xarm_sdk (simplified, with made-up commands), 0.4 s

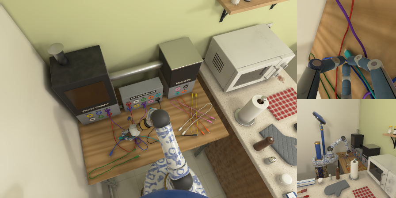R 479 224 40, 8 77 -64, -7 -63 -77, 6, tips 0 -12 145, 9 5 144, -9 5 144. Base. Camera 9 180 1335, 47 -15 -87, -32 -95 -1
arm.set_servo_cartesian([479.4, 224.0, 40.2, -129.5, 0.2, -6.5])
arm.set_gripper_position(34)
arm.move_thumb(0.0, -12.4, 144.8)
arm.move_index(9.1, 4.8, 143.6)
arm.move_middle(-8.7, 4.7, 143.9)
base.move(0.0, 0.0, 0.0)

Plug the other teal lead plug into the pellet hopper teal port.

arm.set_servo_cartesian([479.0, 230.4, 18.6, -129.5, 0.2, -7.5])
arm.set_gripper_position(108)
arm.move_thumb(0.0, -17.1, 147.0)
arm.move_index(14.6, 9.0, 146.8)
arm.move_middle(-15.1, 8.9, 146.8)
